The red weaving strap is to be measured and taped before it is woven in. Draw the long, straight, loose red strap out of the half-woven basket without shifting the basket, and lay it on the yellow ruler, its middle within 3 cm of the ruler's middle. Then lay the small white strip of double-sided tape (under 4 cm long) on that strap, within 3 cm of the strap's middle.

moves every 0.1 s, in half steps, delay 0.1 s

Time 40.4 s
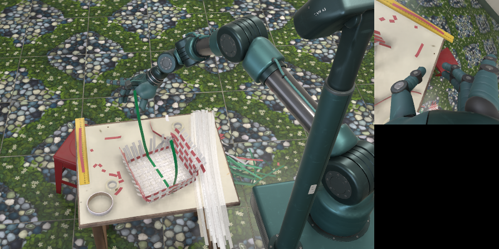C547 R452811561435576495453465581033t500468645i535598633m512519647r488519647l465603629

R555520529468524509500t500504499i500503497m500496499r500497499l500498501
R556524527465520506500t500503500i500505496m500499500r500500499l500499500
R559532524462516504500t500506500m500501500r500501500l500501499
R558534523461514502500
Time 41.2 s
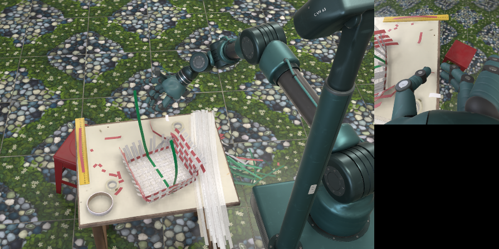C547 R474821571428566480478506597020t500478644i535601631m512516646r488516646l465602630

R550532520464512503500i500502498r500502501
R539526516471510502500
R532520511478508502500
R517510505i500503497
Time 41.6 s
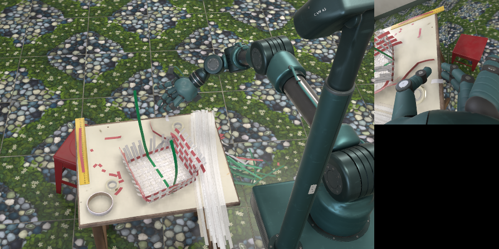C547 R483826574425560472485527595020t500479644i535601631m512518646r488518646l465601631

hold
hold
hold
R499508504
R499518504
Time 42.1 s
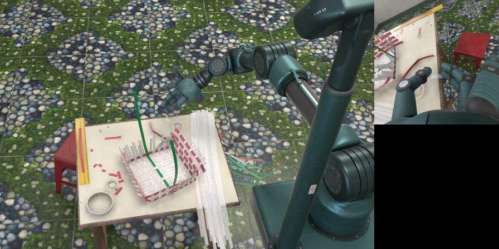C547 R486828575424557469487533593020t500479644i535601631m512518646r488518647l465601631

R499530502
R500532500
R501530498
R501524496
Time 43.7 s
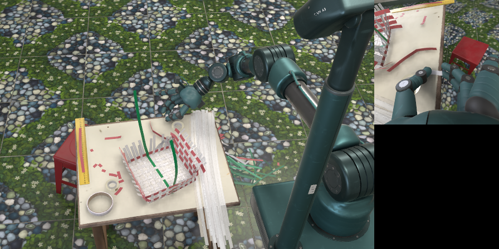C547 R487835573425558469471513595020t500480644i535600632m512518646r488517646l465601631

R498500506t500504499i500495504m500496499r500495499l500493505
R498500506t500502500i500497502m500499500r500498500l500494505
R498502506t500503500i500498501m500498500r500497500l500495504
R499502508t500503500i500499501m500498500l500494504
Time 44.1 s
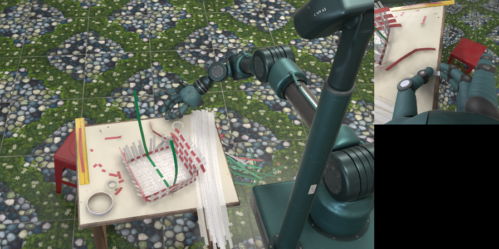C547 R487834574424558469470511595011t500484643i535592638m512514645r488513646l465594637

R497502507t500503499i500501500m500497499r500497499l500496502
R497502507t500498501i500515488m500502501r500501501l500512490
Rt500501501m500499501r500498501
Ri500511491r500498501
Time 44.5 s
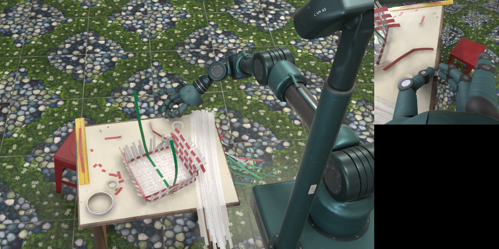C547 R486835575424558469470511595007t500486643i535592638m512512645r488511645l465588641

Rt500502501m500497501r500496500
Rt500503501m500496501r500495500
Rt500504500m500496500r500495500
Rt500504500m500494500r500495500l500502498
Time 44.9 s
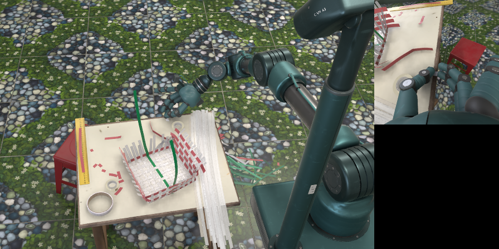C547 R486835575424558469470511595004t500487644i535603629m512511647r488508646l465600631

Rt500505500m500494500r500495500
Rm500495500r500494500
Rt500504500m500494499
R501500498t500504500r500498499
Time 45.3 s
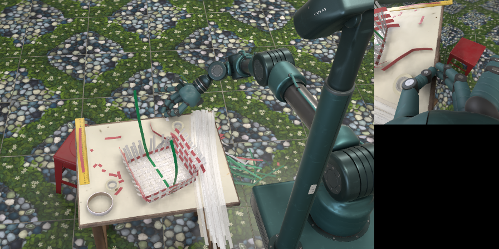C547 R486835576424558469470511595000t500491644i535603629m512505647r488505648l465600632

Rt500505500
Rt500505500m500497500
Rt500501499m500498499r500495498
Rt500504498i500498502m500495498r500492497l500502498
Rt500507496i500494505m500492496r500490496l500498502
Ri500494505l500495504
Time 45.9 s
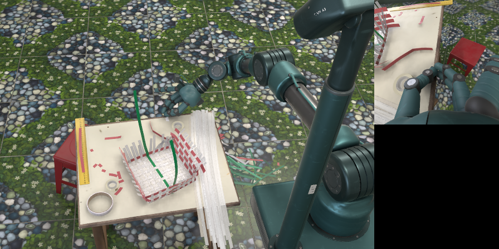C547 R487835575424558469470511595000t500493645i535602630m512503647r488505648l465599632

R499496497i500494505l500493505
R499492497i500494505l500494505
R500488496i500494505l500494504
R502488494i500493505l500493504
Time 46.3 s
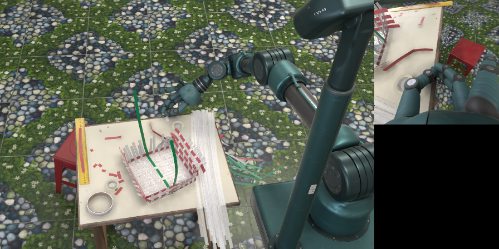C547 R486834575424558469470511595000t500494644i535595636m512502647r488503647l465592638

R503486493t500505498i500497502m500494498r500494498l500496502
R502484490t500504498l500497502
R503482488t500505498l500497502
R503482488i500499501m500494497
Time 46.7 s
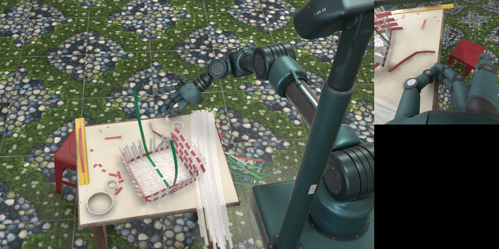C547 R487831574424558469470511595000t500494644i535590639m512502647r488501647l465587641

R503480488i500498501r500495497l500499501
R503480488i500499501m500494497l500499500
R503480488l500500499
R503476488i500499501r500496498
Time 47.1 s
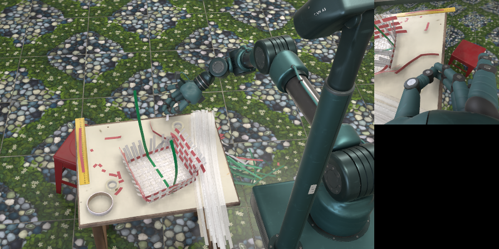C547 R487828572424558469470511595000t500494644i535589640m512502647r488500646l465585643

R501474487t500506497i500500499l500497501
R501476492l500495502
Ri500501500l500495503
hold
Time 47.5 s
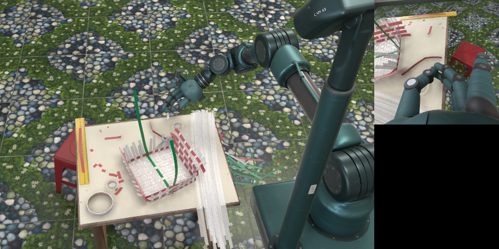C547 R488823569424558469470511595000t500494644i535586642m512502647r488500646l465580643

Rl500498501
Ri500499500
R496500499i500497502
R475494492502498501500i500496502
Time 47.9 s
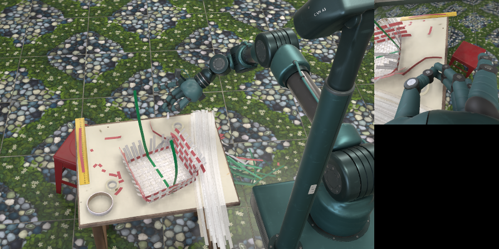C547 R488823570424558469470511595000t500494644i535587641m512502647r488500646l465578645

R451490483506496502500i500496502
R422484473509494504500i500498501
R406482467511492504500i500497501
R394482462513492505500i500497501
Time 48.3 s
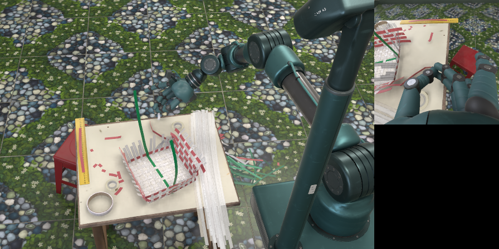C547 R477820566424558469467507594000t500494644i535584643m512502647r488500646l465578645

R393484460512492507500
R392490457514492508500i500496501
R395496456515492506500i500497501
R396500452515492506500
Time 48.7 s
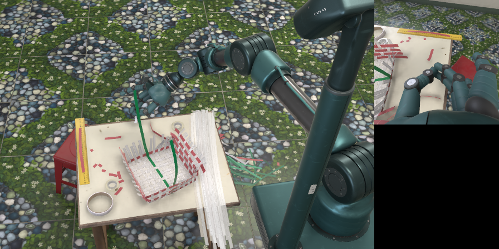C547 R456818558424557470461497592000t500494644i535579644m512502647r488500646l465578645

R397504450515492506500
R397506450515492506500
R398508448515490506500
R399508447515490506500
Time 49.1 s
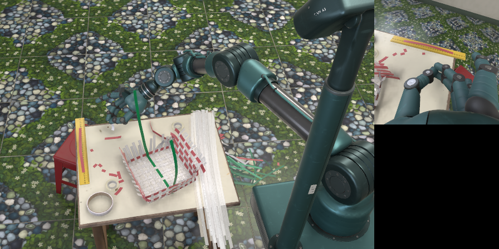C547 R436819549424558471456487589000t500494644i535578645m512502647r488500646l465578645

R406512445514492508500
R416518441514492508500
R429524441513494505500
R445524448511496504500
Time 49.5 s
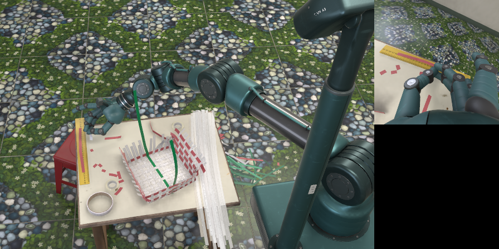C547 R420821539423557471452478585000t500494644i535578645m512502647r488500646l465578645

R462520459507496503500
R482514476
hold
R498500499
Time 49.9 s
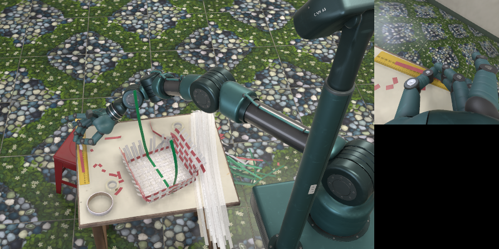C547 R412825531423557472450473582000t500494644i535578645m512502647r488500646l465578645

hold
R500500500
hold
R500502500502500501500
R497506501504500501500
R497510501506498502500
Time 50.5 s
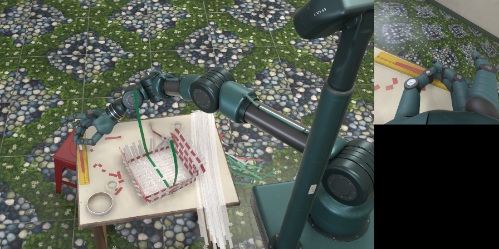C547 R412825531423557472450472582000t500494644i535578645m512502647r488500646l465578645

R497514501506498502500
R497514501506496502500
R499514502507496503500
R499512504507494503500
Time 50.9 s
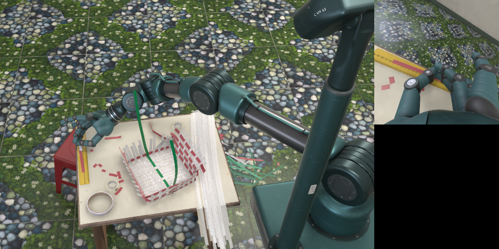C547 R411827531422557473449469580000t500494644i535578645m512502647r488500646l465578645

R499512504507494503500
R499512504507494503500
R500512504507496503500
R500508506506496502500
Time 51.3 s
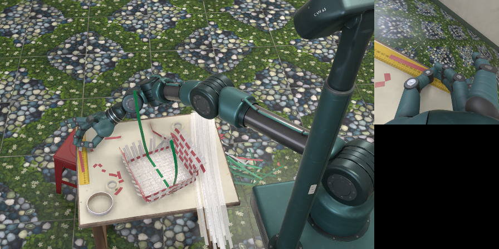C547 R411830532422557473447464576000t500494644i535578645m512502647r488500646l465578645

R500506504504496501500r500495498
R499506502504496501500
R499506502504498501500
R499506502504498501500
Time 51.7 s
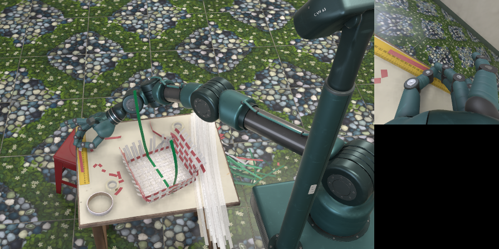C547 R411831532422557473445460574000t500494644i535578645m512502647r488500646l465578645

R499504502
R500504500502498501500
R500504500502498501500
R500504500504498501500
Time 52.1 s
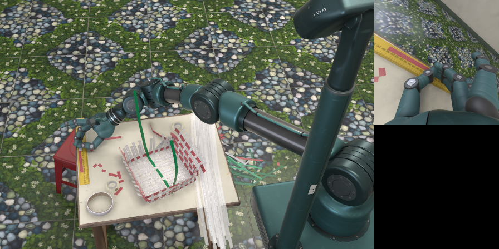C547 R411832533422557473445459572000t500494644i535578645m512502647r488500646l465578645

R500504500
R500500500500500500500
Rt500505498i500501500r500496498l500501500
R500500500500500500500i500502499l500502499
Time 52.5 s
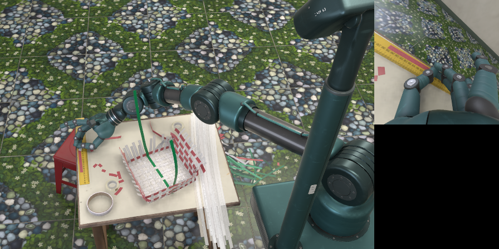C547 R411832533422557473444457571000t500494644i535578645m512502647r488500646l465578645

Ri500503499l500502499
Rl500502499
Rl500502499
hold
Rt500503498i500504498m500497498r500499498l500505497
Rt500496500i500513492m500505499r500506500l500513493
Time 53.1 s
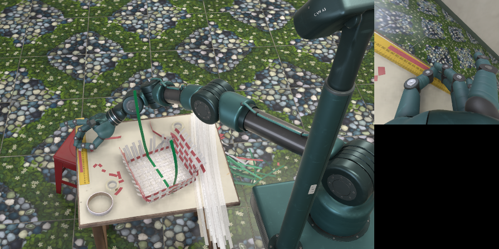C547 R411832533422557473444457571000t500494644i535581644m512502647r488501647l465581644

Rt500491500i500516490m500511499r500512500l500514492
Rt500490501i500515489m500511500r500512501l500515489
Ri500511492l500509493
Rt500495500l500507494
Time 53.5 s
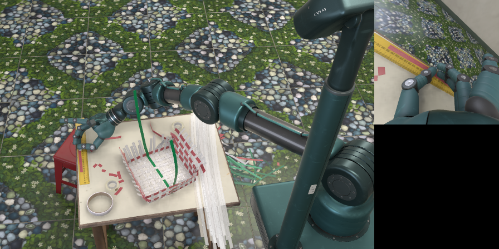C547 R411832533422557473444457571003t500489644i535596634m512510646r488510646l465595635

Rm500501500
R500500500503500499500t500497500
Rl500502498
Rt500497501m500501500r500501500l500503497
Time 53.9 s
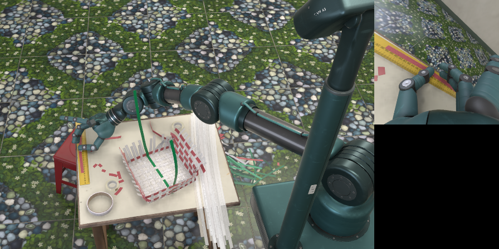C547 R411832533422557473444457571010t500485644i535603629m512514647r488514647l465600631

R499500502t500495501m500502500r500502500
R497498503t500496501m500501500r500501500
R497498503t500492501m500503500r500503500
R495498502t500495501m500501500r500501500l500504497
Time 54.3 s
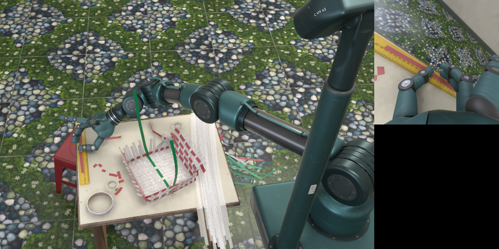C547 R411832533422557474444457571013t500483644i535603629m512515647r488515647l465600631

R495500502t500492500m500504500r500504500
R495500502t500492500m500504500r500504500l500502498
hold
Rt500494500
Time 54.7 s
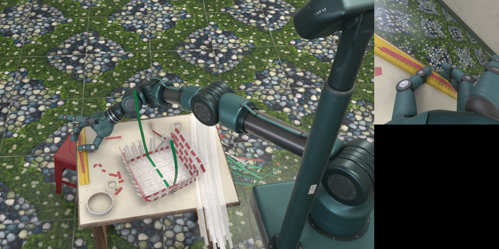C547 R410831533422557474444457571022t500478644i535603629m512518647r488518647l465603629

R500502500
hold
hold
R500498500t500497501
R499494502
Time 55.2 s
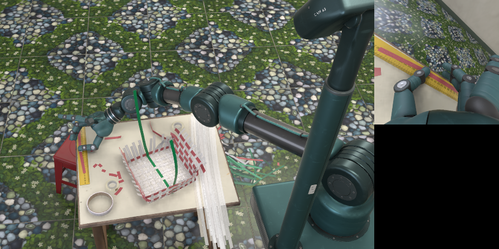C547 R410831534422557474444457571026t500476644i535603629m512520647r488520647l465603629

R500490506500502500500t500498502
R498490510500506500500t500500501
R499492514500508500500t500503500
R496496516500510500500
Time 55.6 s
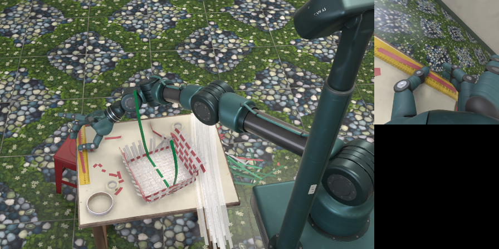C547 R410830535422557475445457572028t500474645i535603629m512520647r488520647l465603629

R495498517500510500500
R497500514500508500500t500502500
R499502508t500502500
hold
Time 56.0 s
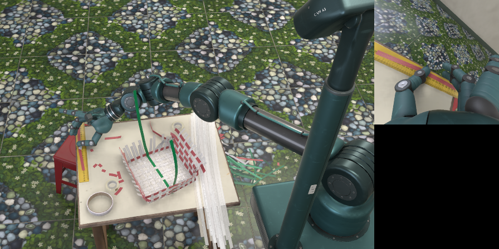C547 R409829538421557480450457575026t500476645i535603629m512520647r488520647l465603629

hold
hold
hold
R501500496
R504500491
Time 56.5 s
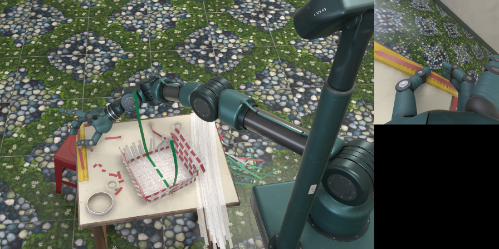C547 R409829538421557480450457575024t500478645i535603629m512520647r488520647l465603629

R505500487
R506500485
R506500485
R505500487
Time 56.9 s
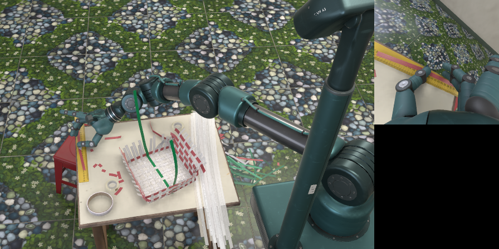C547 R410829536420557480450457575024t500478645i535603629m512520647r488520647l465603629

hold
hold
hold
R500498500
R500496500
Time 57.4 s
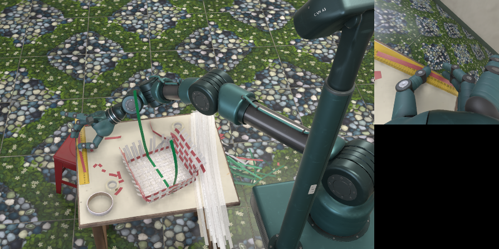C547 R410829534421557480450457575024t500478645i535603629m512520647r488520647l465603629

R500494500
R500494500
hold
hold
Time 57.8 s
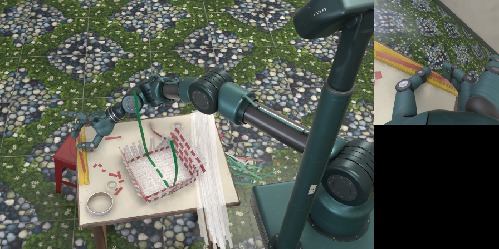C547 R410829534421557480450457575024t500478645i535603629m512520647r488520647l465603629

hold
R501500503491508494500
R501500503483514489500
R501500503478518485500
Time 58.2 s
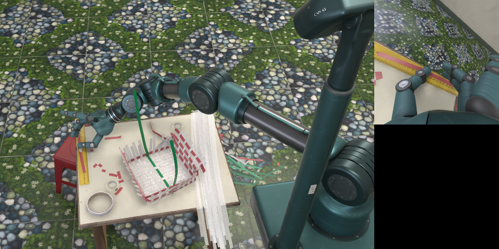C547 R410828535421558480451459577024t500478645i535603629m512520647r488520647l465603629

R503502503477518482500
R502502505477520482500
R502502505479520483500
R500502504479520483500
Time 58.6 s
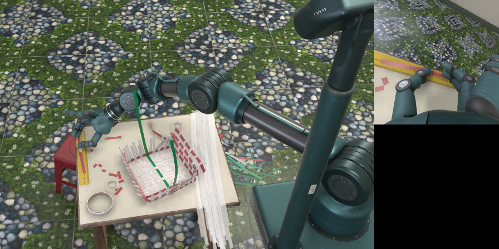C547 R411829535425563481457476587024t500478645i535603629m512520647r488520647l465603629

R503502503480518486500
R501502503485512490500
hold
hold
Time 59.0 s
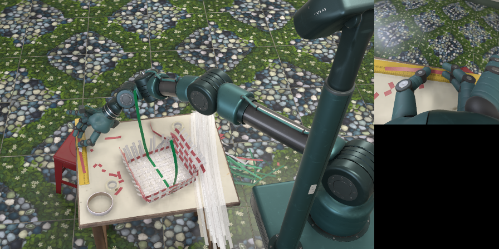C547 R411829536429568481466492594024t500478645i535603629m512520647r488520647l465603629

hold
R504500500
R508498501
R510496502
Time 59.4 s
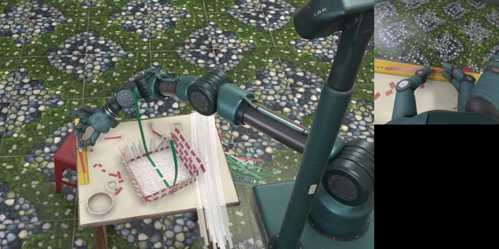C547 R412829536429568480467493594024t500478645i535603629m512520647r488520647l465603629

R509496504
R510498502
R510498502
hold
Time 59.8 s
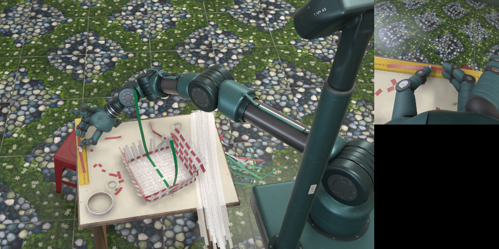C547 R414828536429568480467493594024t500478645i535603629m512520647r488520647l465603629

hold
R500500500
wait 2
R508498501501498503500
R516496502501498507500
R522494504501498509500
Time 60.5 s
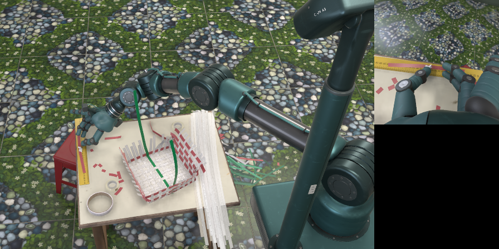C547 R415828536429568480466492594024t500478645i535603629m512520647r488520647l465603629

R521494502499498508500
R521496502499498508500
R521496502501498509500
R513496501
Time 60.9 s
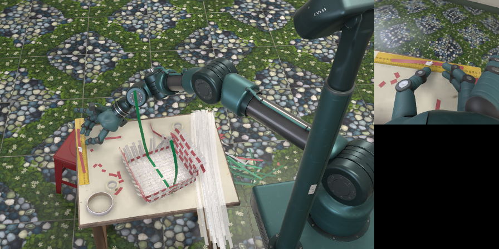C547 R419827537426564479466490593024t500478645i535603629m512520647r488520647l465603629

hold
hold
hold
R498502495504494501500t500504500m500496500r500496500
R496504490509488504500t500503499i500499501m500498499r500497499l500499501
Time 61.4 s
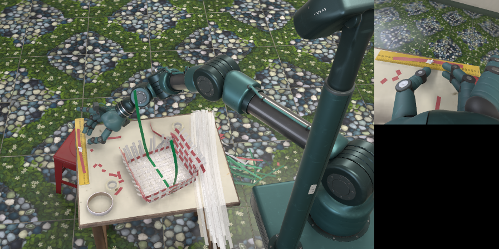C547 R420827537424562479465489593024t500478645i535603629m512520647r488520647l465603629

R491506484517482507500t500506498i500496503m500495499r500494498l500495505
R488504480520480508500t500502500i500500499m500498500r500498500l500499500
R485504477522478511500t500502500i500500499m500499500r500498500l500500499
R485502477522478511500t500500501i500503498m500500501r500501501l500503497
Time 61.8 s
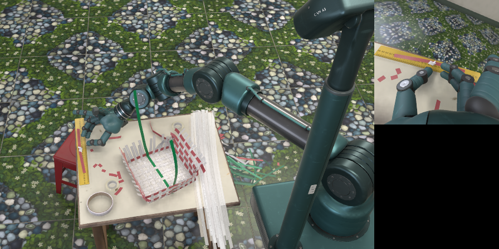C547 R419827534424561477457479588016t500482644i535600631m512516646r488515646l465600632

R487504478522478511500t500501500m500499500r500499500l500502499
R487504480520478508500t500500501m500499500r500501500
R488506480519480507500
R488506480517482507500
